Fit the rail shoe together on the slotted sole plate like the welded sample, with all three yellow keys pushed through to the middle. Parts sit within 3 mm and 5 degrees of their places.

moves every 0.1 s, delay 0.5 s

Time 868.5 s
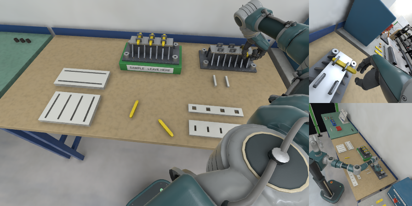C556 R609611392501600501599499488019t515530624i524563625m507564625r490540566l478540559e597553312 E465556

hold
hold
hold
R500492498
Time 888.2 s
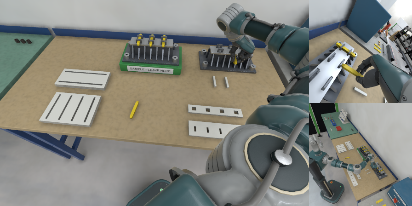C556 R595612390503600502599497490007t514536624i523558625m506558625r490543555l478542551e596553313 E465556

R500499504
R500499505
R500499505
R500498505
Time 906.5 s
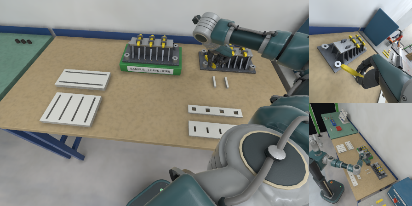C556 R568610381502600505597497524007t515535624i524556625m506557625r490543556l478542551e598553312 E465556

R507505501500507499500
R503503500
hold
R500499499501500500500
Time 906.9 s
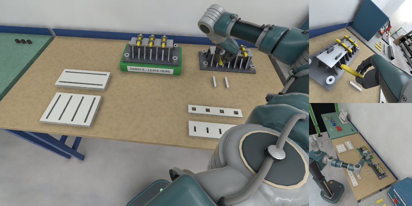C556 R578609386503600505600497494007t515535624i524556625m506557625r490543556l478542551e595553315 E465556

hold
R500499498
R500499499
R501500501500499500500
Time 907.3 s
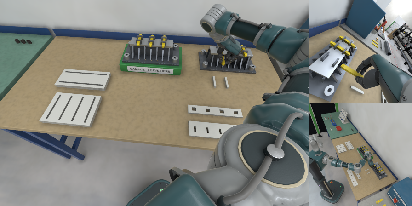C556 R580611387505600504599496486007t515535624i524556625m506557625r490543556l478542551e593554316 E465556

R501500504501499501500
R502500504501499501500
R501499504
R501500503499499500500
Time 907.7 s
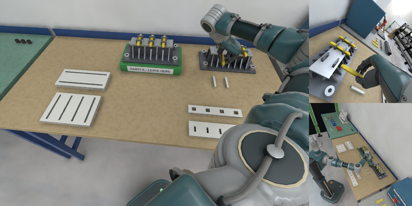C556 R580611387504600505599496486007t515535624i524556625m506557625r490543556l478542551e594554316 E465556

R500501503
R500501503499500500500
R500500503499500500500
R500499503m500492497
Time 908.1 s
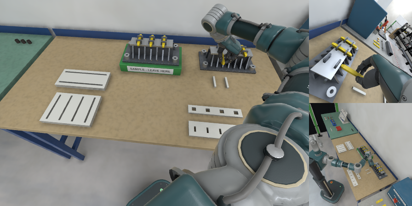C556 R581612389503600505599497487007t515535624i524556625m506557625r490543556l478542551e593554317 E465556

R500499504501500500500
R501499504
R500499504502500500500
R500499504
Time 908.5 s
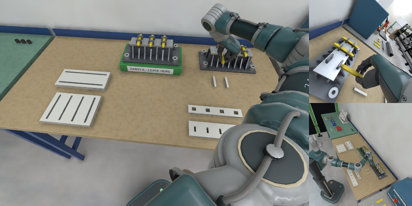C556 R581612391503600503599497488007t515535624i524556625m506557625r490543556l478542551e591554318 E465556

R500499504
R501498504501500500500
R500498504
R500498504
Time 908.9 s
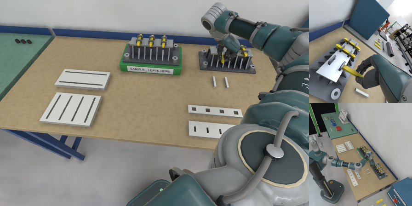C556 R582612393503600504599497488007t515535624i524556625m507557625r490543556l478542551e590555319 E465556

R500499504
R500499504
R501499504
R501498504
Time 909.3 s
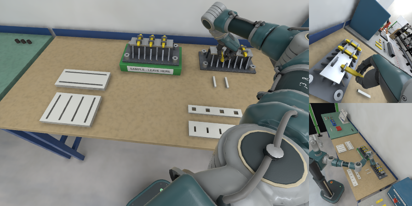C556 R582612395503600505599498488007t515535624i524556625m507557625r490543556l478542551e589555320 E465556

R501498504
R500498504
R500499504
R500499504
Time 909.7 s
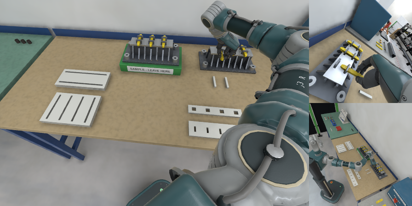C556 R582612398503600505599498488007t515535624i524556625m507557625r490543556l478542551e588555322 E465556

R500499504
R500498504
R500498504t505523490m499491495
R500499504
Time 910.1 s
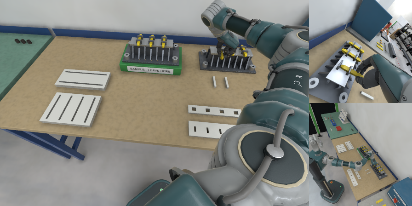C556 R582612400503600505599498488007t515535624i524556625m507557625r490543556l478542551e586556323 E465556

R501499503
hold
hold
hold
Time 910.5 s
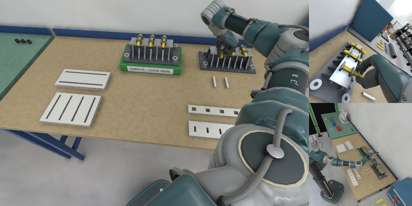C556 R582612402503600506599498488007t515535624i524556625m507557625r490543556l478542551e585556324 E465556

hold
R500499498t503517494i498490497m499493498
Rt501506498i499497499m500498499
Rt500499500i500501500m500501500
Rt500499500
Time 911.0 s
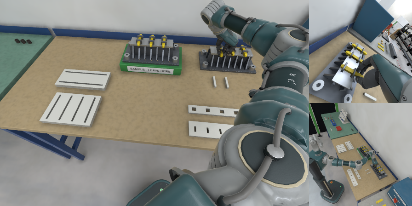C556 R583612404503600506599498488007t515535624i524556625m507557625r490543556l478542551e584556325 E465556

Rt500499500i500502500m500502500
Rt500499500i500503500m500503500
Rt500497500i500504500m500504500
hold
Ri500502500
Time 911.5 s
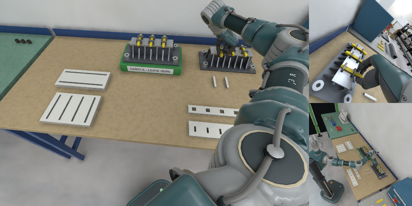C556 R583612404503600506599498488011t515533624i524558626m507558625r490543556l478542551e584556325 E465556

Ri500503500m500501500r500498504l500500503
R499499498m500501500r500499504l500499504
R499499493499500500500r500498507l501497504
R499499487498499501500l501498504
R498499479497499502500r500499505l500500503
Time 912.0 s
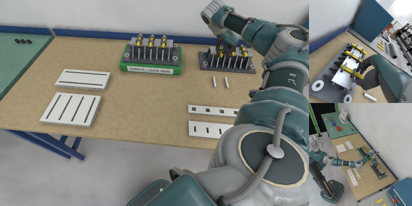C556 R583612404503600506599498488017t515530624i524561626m507562625r490543556l478542551e584556325 E465556

R495499475496499502500r500500502l500500503
R489500481497500502500r500500502
R485500491
R488500502l501500501
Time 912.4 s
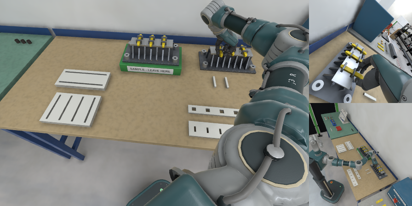C556 R583612402503600505599497488019t515530624i524564626m507563625r490541562l478540555e585556324 E465556

R495499507
R500499509
R501499508
R501499504
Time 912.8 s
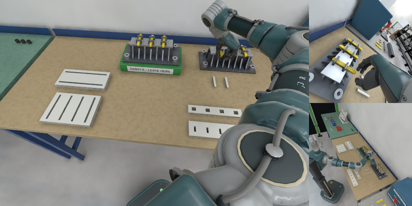C556 R580613395500600501599500489019t515529624i524564626m507563625r490540566l478539559e588555322 E465556

hold
hold
R500493498
R500487499
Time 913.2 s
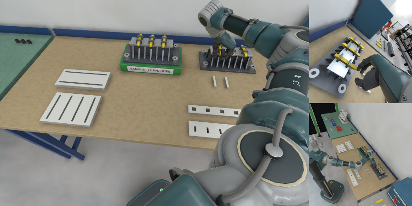C556 R578613398500600500599500489019t515529624i524564626m507563625r490540566l479539559e585556324 E465556

R499478499
R497472497
R489468494
R481467491
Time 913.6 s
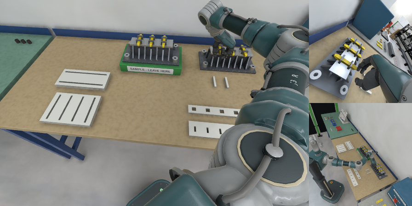C556 R578612399500600500599500489019t515529624i524564626m507563625r490540566l479539559e585556324 E465556

R475472490
R475479490
R476483490
R475481489e494467502
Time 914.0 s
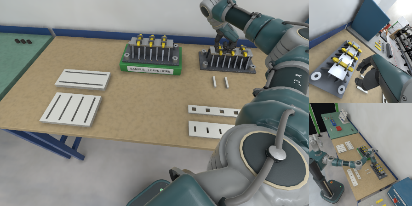C556 R577602398500600501599500489019t515529624i524564626m507563625r490540566l479539559e585554324 E465556

R470477486e490455502
R467475485e487456502
R470475486e487464501
R476480488e489475501
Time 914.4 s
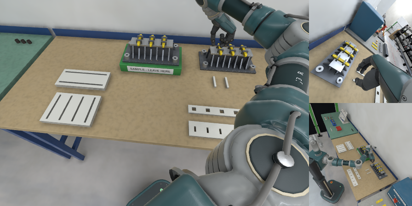C556 R567593394501600501599500489019t515529624i524564626m507563625r490540566l479539559e584549325 E465556

R483488492499499501500e492485501
R489492494e494489501
hold
hold
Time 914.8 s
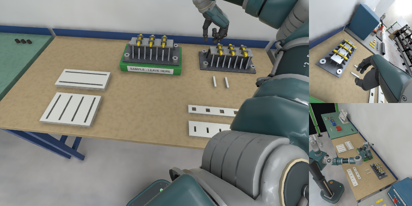C556 R555584389501600501599499489019t515529624i524564626m507563625r490540566l479539559e580533326 E465556

hold
hold
hold
R499499498
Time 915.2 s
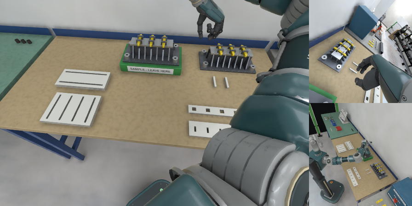C556 R551580387500600500599500489019t515529624i524564626m507563625r490540566l479539559e577529326 E465556

hold
hold
hold
hold
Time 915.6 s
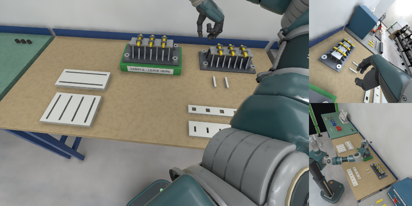C556 R551580387500600500599500489019t515529624i524564626m507563625r490540566l479539559e577529326 E465556

hold
hold
hold
hold
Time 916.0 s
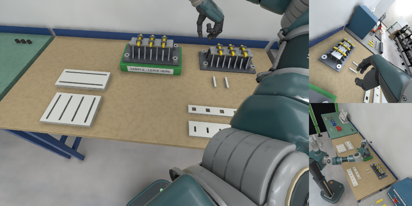C556 R551580387500600500599500489019t515529624i524564626m507563625r490540566l479539559e577529326 E465556

done
